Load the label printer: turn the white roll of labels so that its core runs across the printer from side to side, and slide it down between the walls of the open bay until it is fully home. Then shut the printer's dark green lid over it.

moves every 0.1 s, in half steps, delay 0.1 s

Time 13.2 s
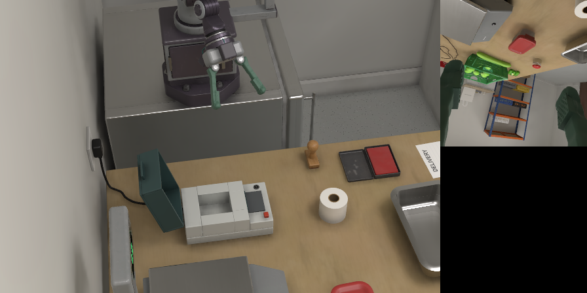C546 R503786564532566432590502543100

hold
R503504501502500499500
R507508500506500498500
R522526500518504498500
R542550502531506497500
R545554504531506497500
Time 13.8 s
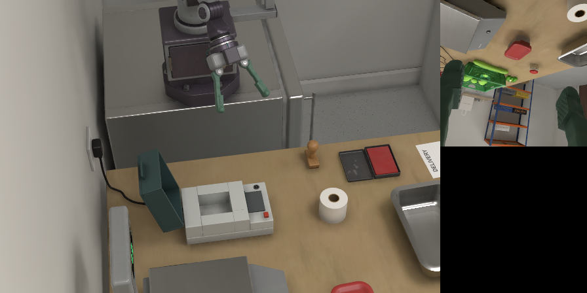C546 R508792564531574441591494541100

R535542503522506500500
R528532503516506502500
R525530503514506503500
R524530501514506503500
R525530503516504502500
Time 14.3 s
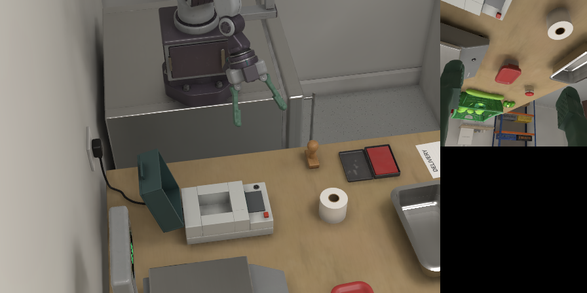C546 R516802564527584452593489534100

R536544500517508508500
R554568499519516514500
R555568500517518515500
R538544499507514510500
R527528497498510508500
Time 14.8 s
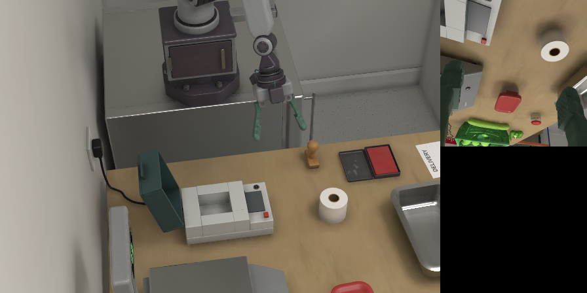C546 R528816564513592462598495521100

R524524496497508507500
R523524495497508507500
R521524496497508507500
R526530495497510507500
R537542495491514508500
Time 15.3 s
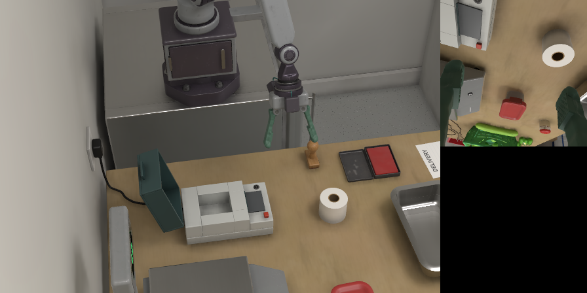C546 R535824563503591459599503513100

R546550494485516510500
R551554493479516509500
R555560493473516503500
R559564492470516498500
R559562492467514493500
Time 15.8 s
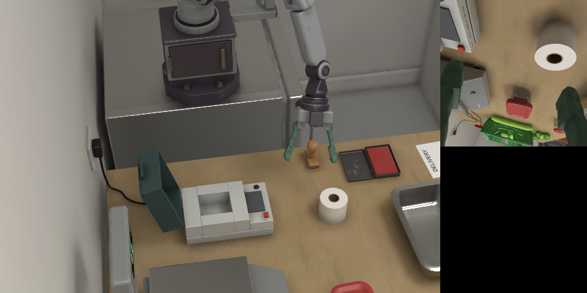C546 R549840562490581442600509496100

R556558495466512488500
R543542496475508487500
R522522498486504493500
R509508499
R503502501499500498500
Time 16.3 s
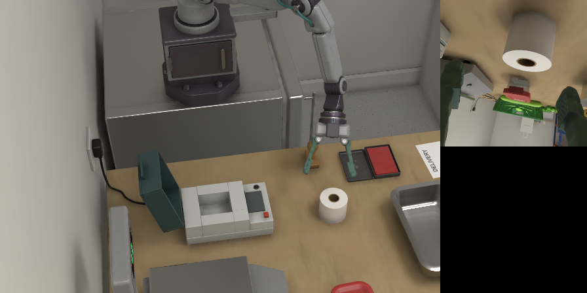C546 R558849561491569428599501488100

hold
hold
R503506498
R509514496500500500497
R516528495
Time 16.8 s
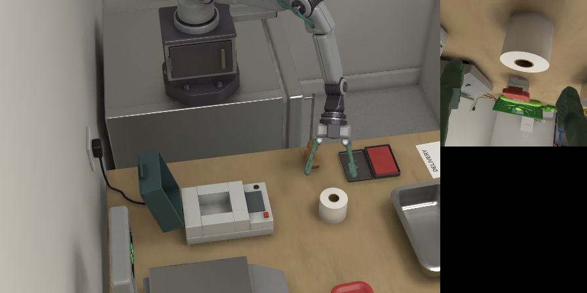C546 R559851560491569428599500488098

R518544491500500500493
R510556486
R504560483500500500496
R500554486
R498544489
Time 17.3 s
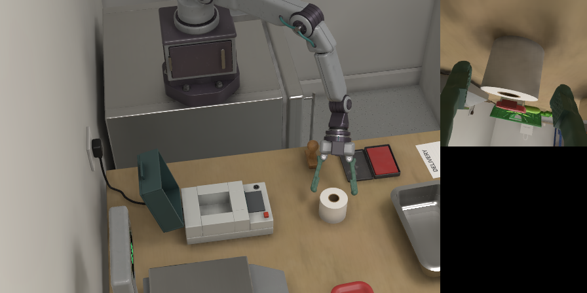C546 R561865557491569428599501488087

R498528494
R500514496
hold
hold
R500500500500498500460
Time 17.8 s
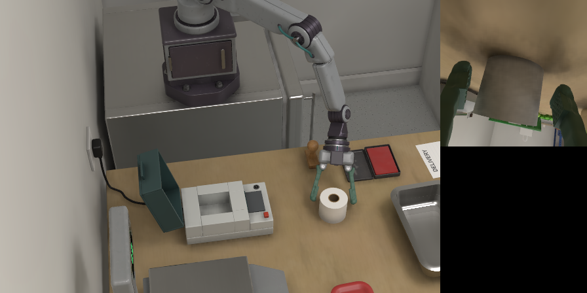C546 R561869556491569428599500488087

R500500500500500500460
R500500500500500500460
R500500500500500500470
hold
hold
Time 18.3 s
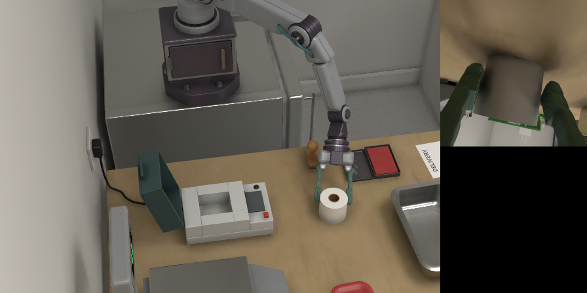C546 R561869556491569428599500488064

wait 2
R500494500
R500484500
R500460500
R497436499500496504500
R487414499502486518500
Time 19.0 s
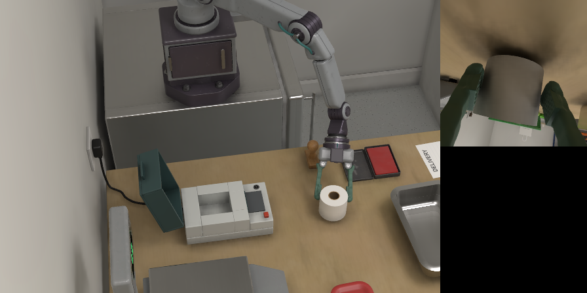C546 R561863556492569429599501489064

R473404496502474529500
R457410492502458547500
R444424491502444563500
R437448491504438569500
R432470491505436571500
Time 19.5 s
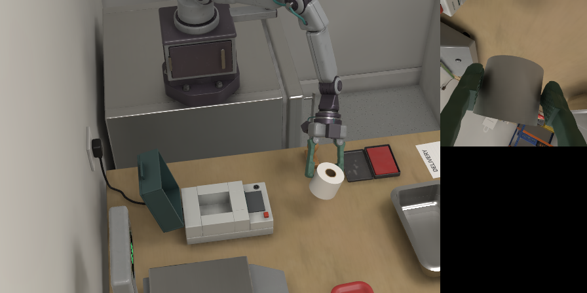C546 R551840554491568427588540526063

R431484490506434572500
R434492490507436569500
R434496493507438567500
R432496491508438564500
R432496491509440561500
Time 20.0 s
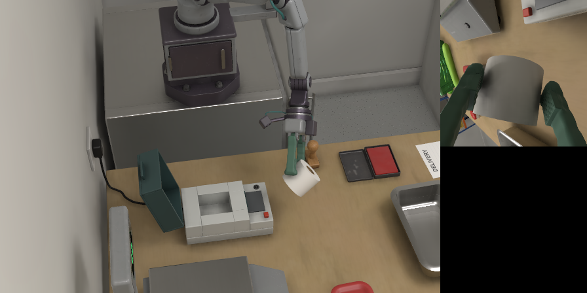C546 R532837552493567426518574565063

R434496493508442559500
R434496493506442558500
R432494491507440555500
R435494492505442552500
R434496493504444550500
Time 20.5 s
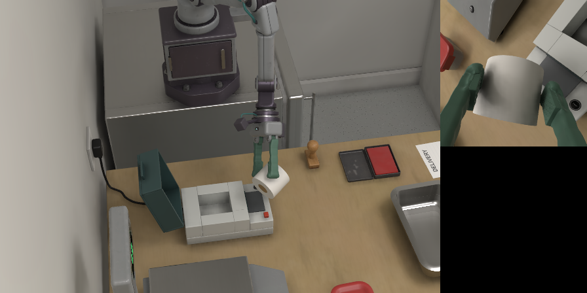C546 R513836550498569428442558557063

R432496491502444551500
R435494492500444548500
R435496492499446546500
R435500492498448544500
R441508493496452538500
